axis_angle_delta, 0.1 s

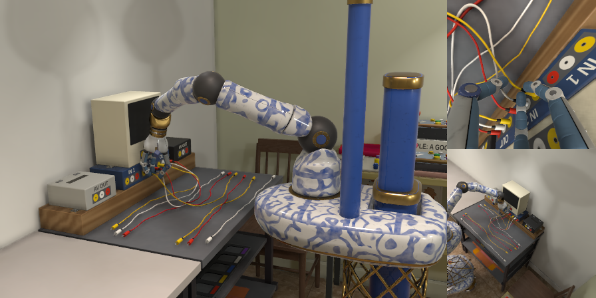R 678 -90 105, 25 -6 -97, 97 5 25, 23, tips 0 -34 147, 11 6 147, -11 6 147. Base. Camera -210 1329 608, 38 -89 -25, -92 -39 -2

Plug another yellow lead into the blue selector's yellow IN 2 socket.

position: -0.4 0.0 0.5; gripper: 1.8; thumb: 0.0 0.0 -0.1; index: -0.5 0.1 -0.2; middle: 0.4 -0.1 -0.2
base: 0.0 0.0 0.0
